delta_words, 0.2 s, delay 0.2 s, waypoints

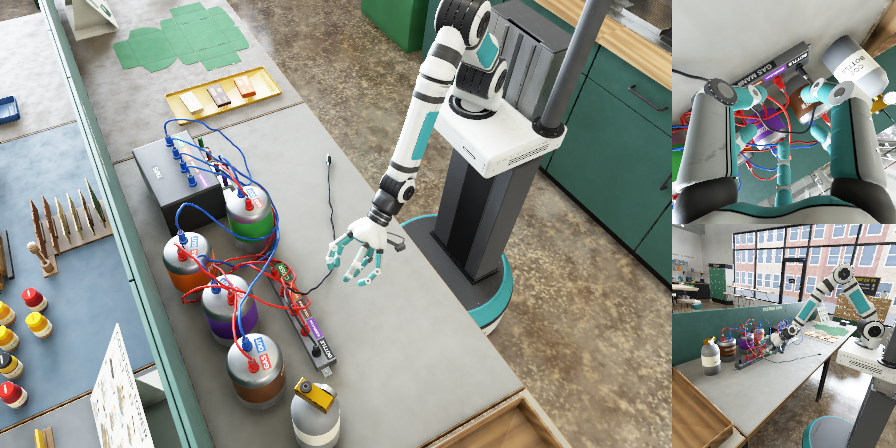R 24 1110 746, -49 67 -55, -51 -74 -44, 74, tips 0 -45 146, 43 -14 146, 27 36 146, -26 36 146, -43 -14 146. Base. Camera 1285, 0 78 63, 100 0 0

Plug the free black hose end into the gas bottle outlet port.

R up 50 away 108 tipaway 11 ccw 6 tipleft 3 open 1t500500500i500500500m500500500r500500501l499500500 B500500499
